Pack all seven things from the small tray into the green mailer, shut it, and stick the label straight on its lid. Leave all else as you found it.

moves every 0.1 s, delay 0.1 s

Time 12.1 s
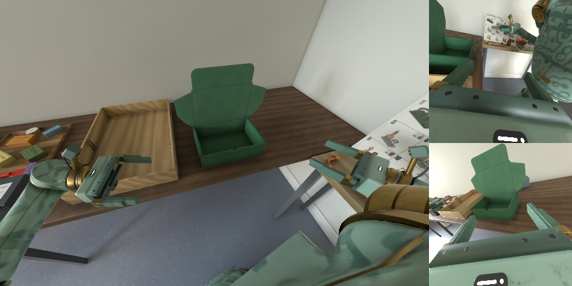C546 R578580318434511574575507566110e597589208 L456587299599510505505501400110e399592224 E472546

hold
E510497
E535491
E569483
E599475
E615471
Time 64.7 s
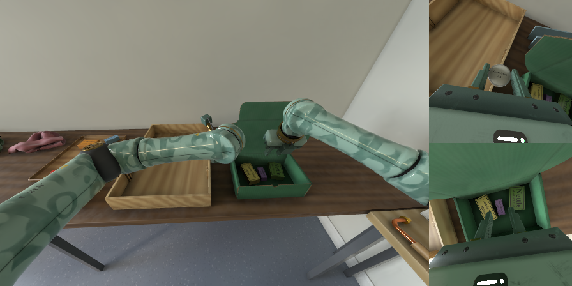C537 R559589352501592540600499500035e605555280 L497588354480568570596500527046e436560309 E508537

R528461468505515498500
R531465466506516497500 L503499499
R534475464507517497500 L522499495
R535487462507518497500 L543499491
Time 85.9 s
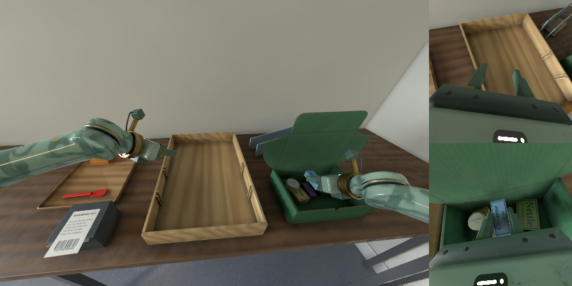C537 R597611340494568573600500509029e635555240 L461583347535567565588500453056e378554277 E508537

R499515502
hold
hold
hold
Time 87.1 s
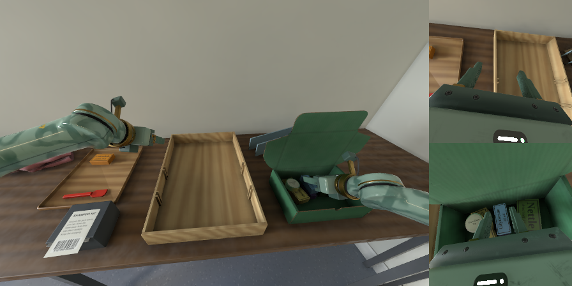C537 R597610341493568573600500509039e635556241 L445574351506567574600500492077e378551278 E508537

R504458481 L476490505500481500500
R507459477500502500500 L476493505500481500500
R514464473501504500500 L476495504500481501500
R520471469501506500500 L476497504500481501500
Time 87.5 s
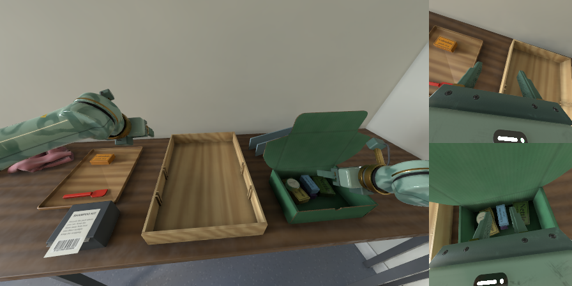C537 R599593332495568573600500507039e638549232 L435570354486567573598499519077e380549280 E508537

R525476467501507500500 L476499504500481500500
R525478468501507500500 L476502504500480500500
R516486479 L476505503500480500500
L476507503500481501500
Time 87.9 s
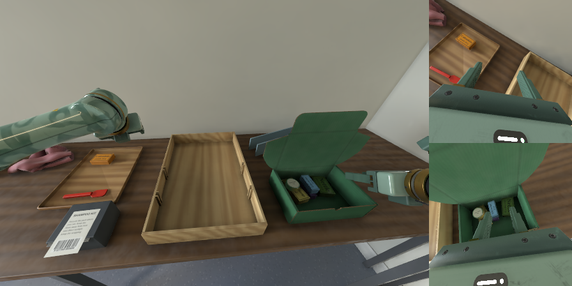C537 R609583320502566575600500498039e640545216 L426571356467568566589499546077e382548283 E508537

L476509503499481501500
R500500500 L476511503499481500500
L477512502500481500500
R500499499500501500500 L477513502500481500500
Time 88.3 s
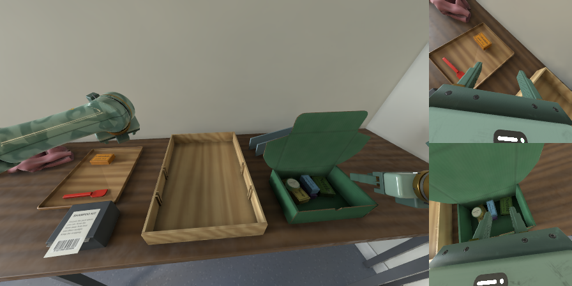C537 R609583319502567574600500498039e640545213 L415575357450568554573500568077e384548285 E508537

L477514502500482500500
L477514502500482501500
L477514502500481501500
L478514502500481500500
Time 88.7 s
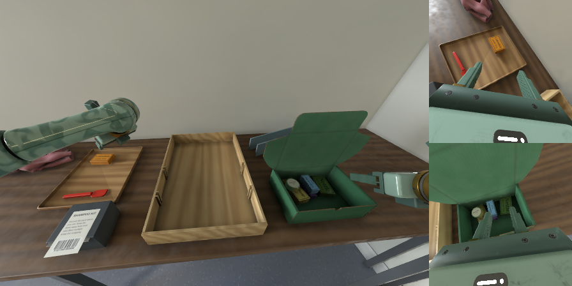C537 R609583319503567574600500497039e640545214 L406581358437568538552500585077e386549287 E508537

L479514502500481500500
L478514501500481500500
L479514501500481500500
L479514501500481500500
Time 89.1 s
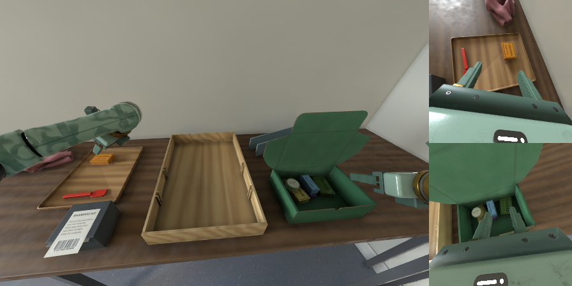C537 R609583319503567574600500497039e640545214 L397587359429568519527500596077e390550291 E508537

L479514502500482500500
L480513501500483500500
L488509500500489500500
L496503500
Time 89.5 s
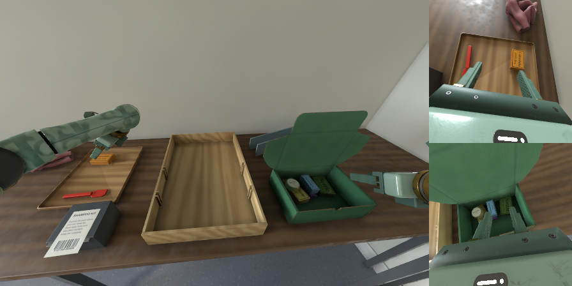C537 R609583319503567574600500497039e640545214 L388593360427568500501501600077e395551294 E508537

hold
hold
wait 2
B501500500
B504501501
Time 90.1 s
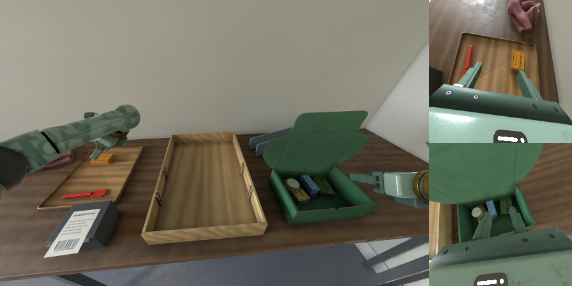C537 R609583319503567574600500497039e640545214 L388594360427568500500500600077e396552295 E508537

B509502502
B513502502
B517503503
B520504504
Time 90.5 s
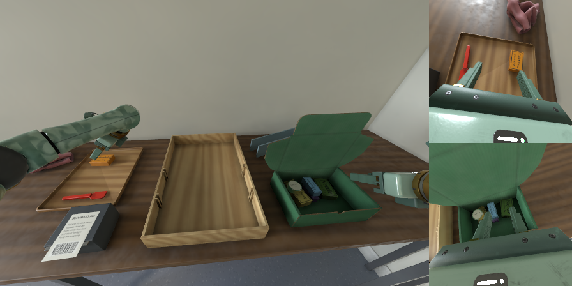C537 R609583319503567574600500497039e640545214 L388594360427568500500500600077e396552295 E508537

B522504504
B523504504
B523504504
B522504505
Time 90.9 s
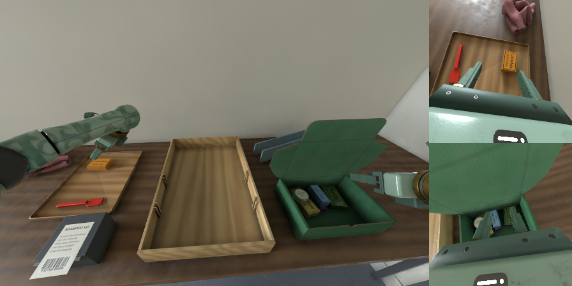C537 R609583319503567574600500497039e640545213 L388594360427568500500500600077e396552295 E508537

B520504504
B517504503
B513503502
B509501502
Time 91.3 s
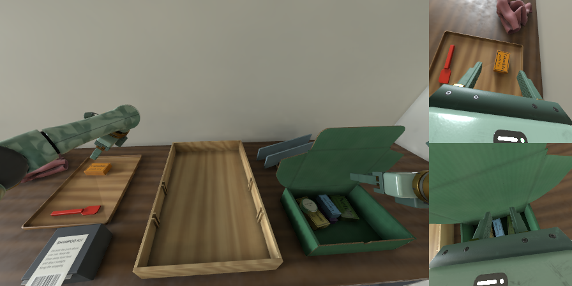C537 R609583319503567574600500497039e640545213 L388594360427568500500501600077e396552295 E508537

hold
hold
hold
hold
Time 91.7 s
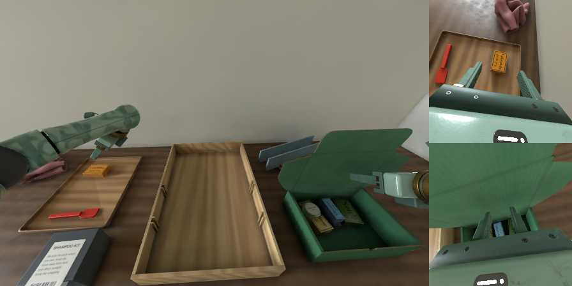C537 R609583319503567574600500497039e640545214 L388593360427568500500501600077e395552295 E508537

hold
hold
hold
L487517500
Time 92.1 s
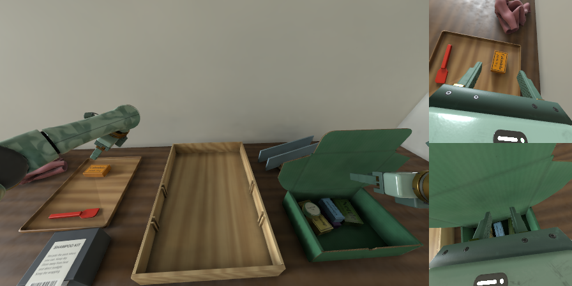C537 R609583319503567574600500497039e640545214 L388593360427568500500500600077e395552295 E508537

L473535501
L466544501
L467543501501501500500
L471540501
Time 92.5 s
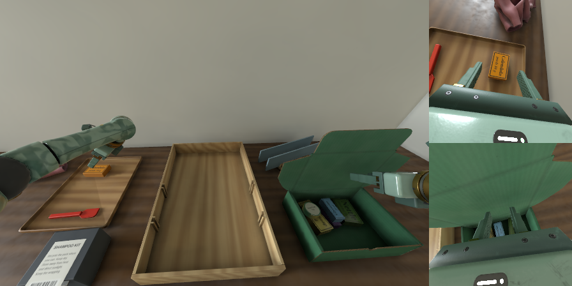C537 R609583319503567574600500497039e640545213 L378607360427568499500501600077e394557293 E508537

L473537500
L479532500
L484525500
L491514500
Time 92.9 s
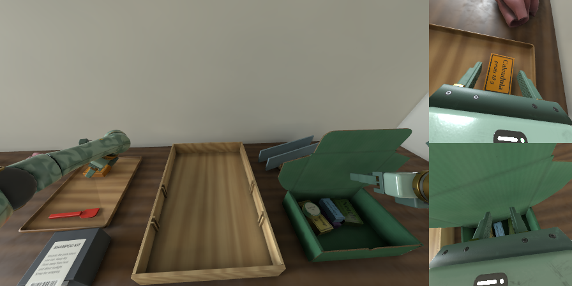C537 R609583319503567574600500497039e640545214 L368622361427568500500500600077e395563292 E508537

hold
hold
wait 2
L500500500500500500475
hold
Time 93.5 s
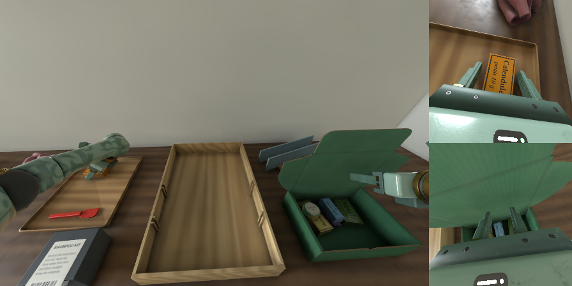C537 R609583319503567574600500497039e640545214 L366624361427568501501500600077e395565292 E508537

hold
hold
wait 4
L500498499
L502489499
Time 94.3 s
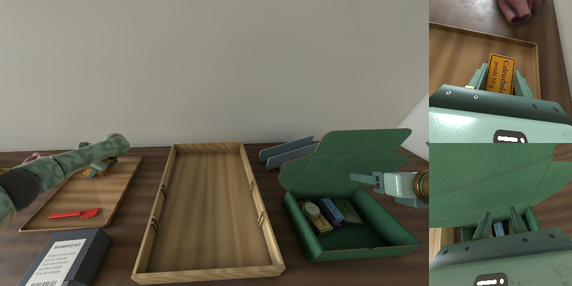C537 R609583319503567574600500497039e640545214 L366624361427568501501500600054e396565292 E508537

L504477499
L509463499
L515456499500501500500e491480498
L526458495500506500500
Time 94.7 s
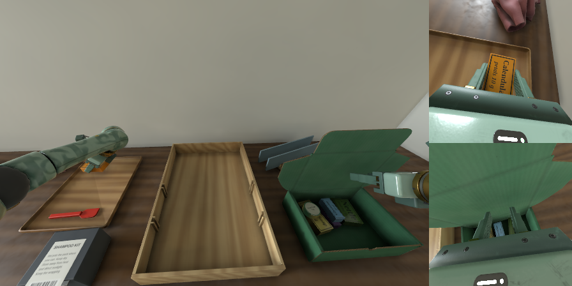C537 R609583319503567574600500497039e640545214 L369613361427568501501500600054e393562291 E508537

L537467491499511500500
L544478487499516499500
L547486486499518499500
L548490484498519499500
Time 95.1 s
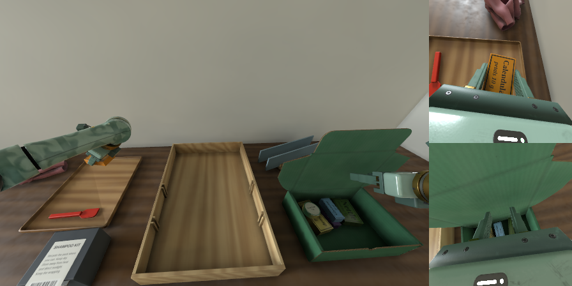C537 R609583319503567574600500497039e640545214 L384601357429569514519500598054e387555288 E508537

L549491484498519499500
L549491484499519499500
L549491484499519499500
L549492484498519499500
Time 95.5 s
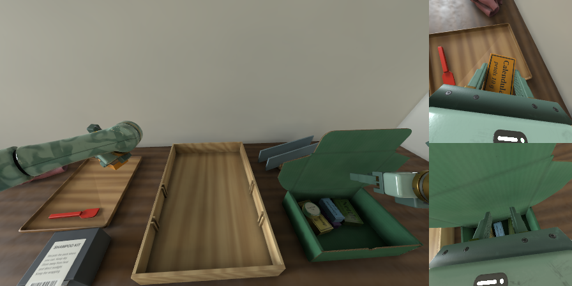C537 R609583319503567574600500497039e640545214 L405597350436570532545501589054e385554285 E508537

L550492484498519499500
L550491484499519499500
L551490484499519499500
L551491483498519499500
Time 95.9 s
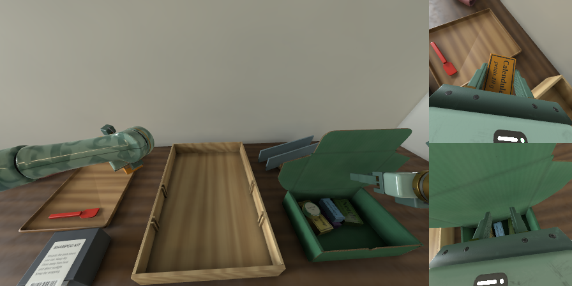C537 R609583319503567574600500497039e640545214 L425593344447571547568501574054e387553288 E508537

L551491483498520499500
L550491483499519498500
L551491483499519498500
L552491483499519499500
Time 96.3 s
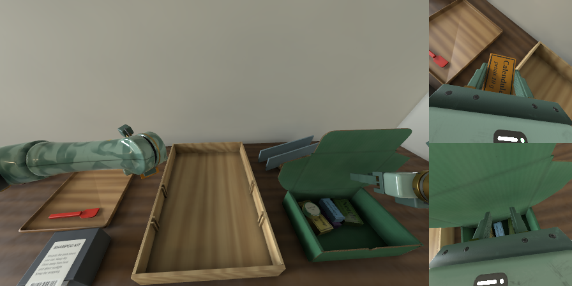C537 R609583319503567574600500497039e640545214 L446589337463572559585501553054e393551293 E508537

L552491482499520499500e527490518
L551490482498520499500e526486517
L550490482498519499500
L551490482499519499500
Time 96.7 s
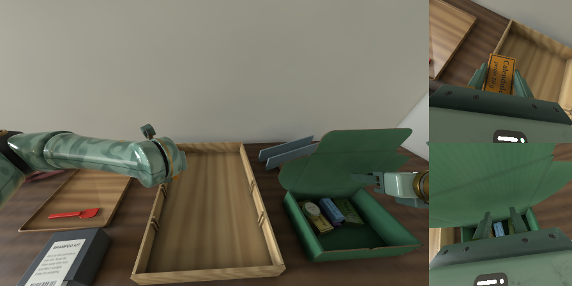C537 R609582319503567574600500497039e640544214 L467585330481573565596501526054e404547301 E508537

L547491483499518498500
L530494488499512499500
L511498495
hold
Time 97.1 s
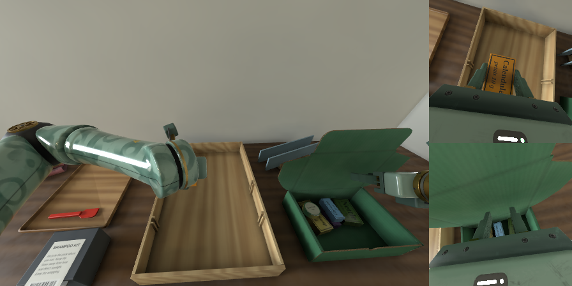C537 R609582319503567574600500497039e640545214 L483582324495574567600501506054e415545306 E508537

L499500500500500499500
hold
hold
hold
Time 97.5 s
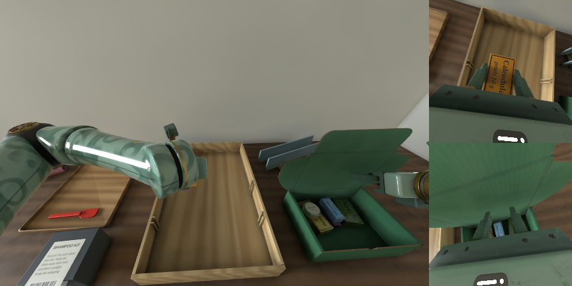C537 R609582319503567574600500497039e640545214 L483583324496575567600500506054e415546306 E508537

B498496498
B496489494
B493480489
B490473485
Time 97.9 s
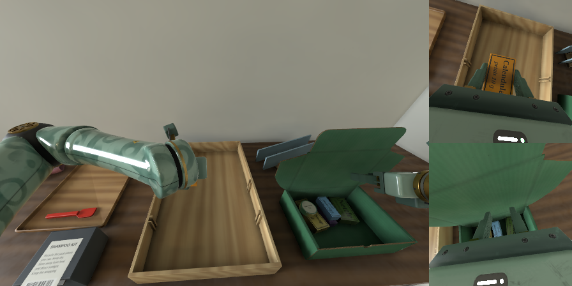C537 R610582319503567574600499497039e640544214 L483583324496575567600500506054e414546306 E509537

B487466481
B485461478
B483457476
B482454474
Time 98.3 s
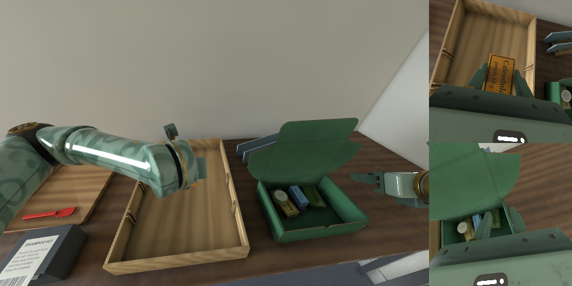C537 R609582319503567574600500497039e638544216 L483583324496575567600500506054e412546306 E508537

B481453474
B482454474
B483456475
B484459477
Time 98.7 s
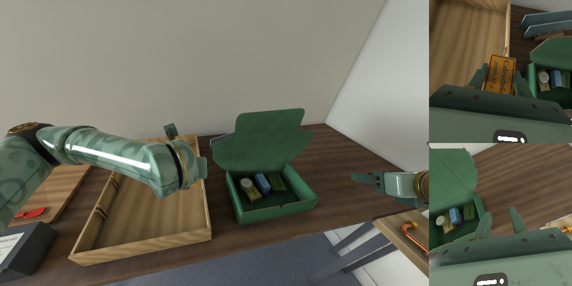C537 R609582319503567574600500497039e637545216 L483583324496575567600500506054e411546306 E508537

B486464480
B488470483
B491477487
B494485492
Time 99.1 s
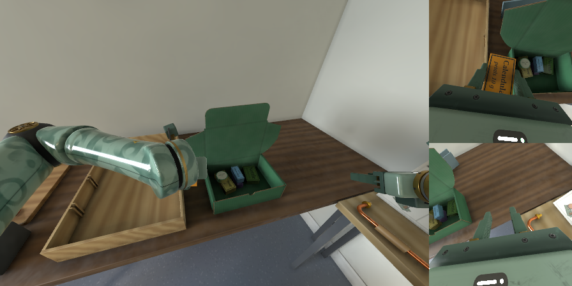C537 R609583319502567574600500497039e638545215 L483582324496574567600500506054e413546306 E508537

B498493496
hold
hold
hold
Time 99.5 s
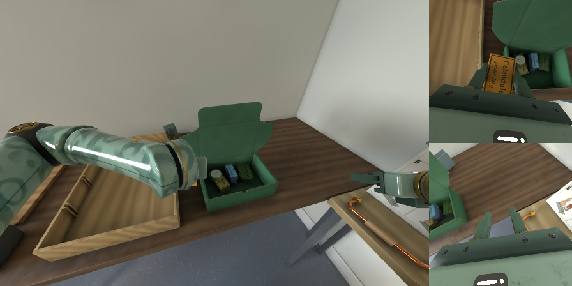C537 R609582319502567574600500497039e640544213 L483583324496575567600500506054e415546306 E508537

hold
hold
hold
L521502507501500500500
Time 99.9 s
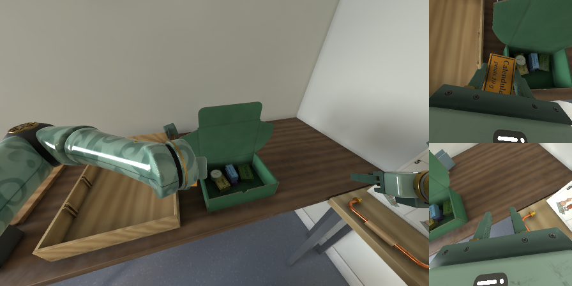C537 R609582319503567574600500497039e640544213 L483583324496575567600500506054e415546306 E508537

L543504514502500500500
L555505517503500500500
L554505517503500500500e553513507
L553505517503500500500
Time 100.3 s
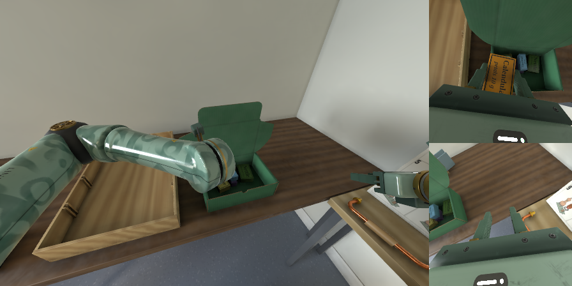C537 R609583319503567574600500497039e640544213 L499584330495573569600500507054e428547309 E508537

L554505517503501500500
L554505517503501500500
L554505517503501500500
L554505517503501499500
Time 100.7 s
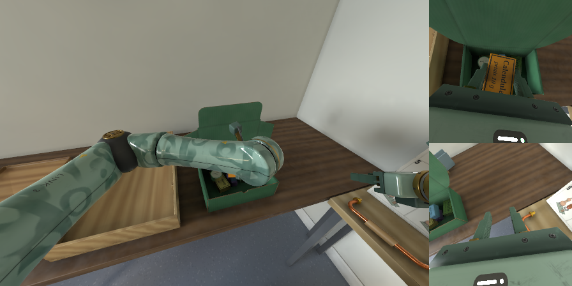C537 R609583319503567574600500497039e640544214 L521587338494570571600501507054e450553310 E508537

L550505515503501499500
L533503509
L513500503
hold
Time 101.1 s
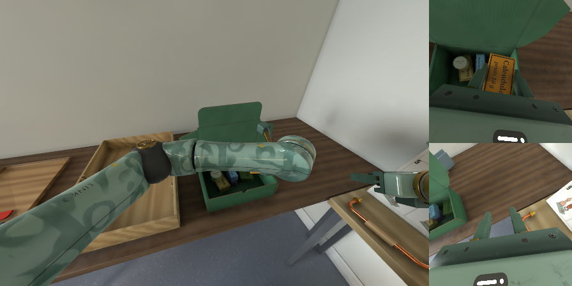C537 R609583319503567574600500497039e640544214 L538589343495569573600501507054e468556305 E508537

L499499500
L500502502
L502516514
L502531526
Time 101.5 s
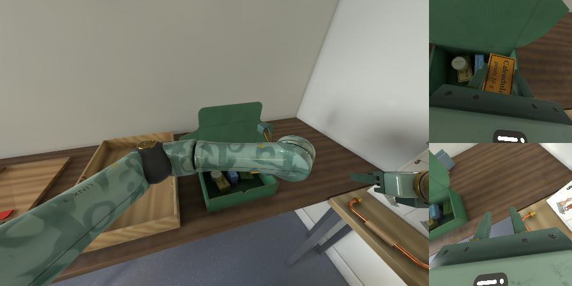C537 R609583319503567574600500497039e640545214 L538589344496568573600500506054e468556305 E508537

L503539532
L503540532
L503537525
L501534517
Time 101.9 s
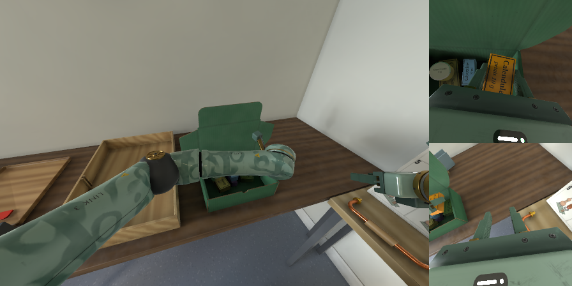C537 R609583319503567574600500497039e640545214 L540605357495569573600500507054e471562303 E508537

L500530510
L499526506
L500516502
hold
